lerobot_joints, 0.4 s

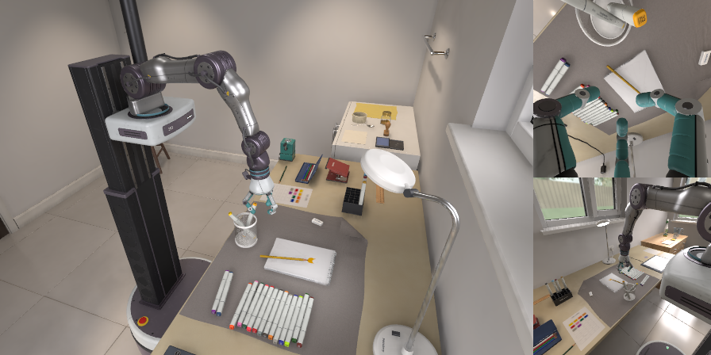R joints 10 72 85 17 -36, 490 -72 187, 11 -2 -99, 89 44 9, 45, tips 0 -37 118, 22 13 111, -22 13 111. Torso joints 848. Camera 765 -816 795, -29 80 -52, 94 33 -2
{"j1.pos": 9.7, "j2.pos": 72.3, "j3.pos": 84.5, "j4.pos": 16.7, "j5.pos": -35.8, "grip.pos": 38, "thumb_x.pos": 0.0, "thumb_y.pos": -36.7, "thumb_z.pos": 117.5, "index_x.pos": 21.8, "index_y.pos": 12.6, "index_z.pos": 111.2, "middle_x.pos": -22.3, "middle_y.pos": 12.9, "middle_z.pos": 111.3, "t1.pos": 847.5}

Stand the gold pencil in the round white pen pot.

{"j1.pos": 11.3, "j2.pos": 81.8, "j3.pos": 63.9, "j4.pos": 33.5, "j5.pos": -83.2, "grip.pos": 25, "thumb_x.pos": 0.0, "thumb_y.pos": -23.2, "thumb_z.pos": 111.4, "index_x.pos": 17.8, "index_y.pos": 10.6, "index_z.pos": 111.2, "middle_x.pos": -17.3, "middle_y.pos": 9.9, "middle_z.pos": 111.3, "t1.pos": 847.5}
